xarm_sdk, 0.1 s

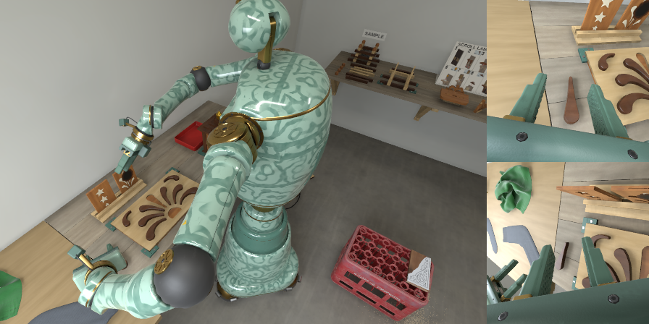R 456 235 1017, 36 60 -71, 19 -79 -58, 34. L 370 489 942, 69 -46 -56, -55 -83 0, 50. Base. Camera -111 680 1667, 21 -68 -71, -94 -33 3
right.set_servo_cartesian([456.3, 235.2, 1017.3, -141.0, -23.6, -4.5])
right.set_gripper_position(259)
left.set_servo_cartesian([369.9, 488.6, 942.2, 180.0, -55.8, -33.7])
left.set_gripper_position(386)
base.move(0.0, 0.0, 0.0)

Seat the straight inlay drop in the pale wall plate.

right.set_servo_cartesian([461.9, 229.1, 1019.3, -140.2, -15.6, -10.4])
left.set_servo_cartesian([388.8, 468.3, 950.7, 180.2, -54.8, -23.8])
left.set_gripper_position(271)
base.move(0.0, 0.1, 0.0)
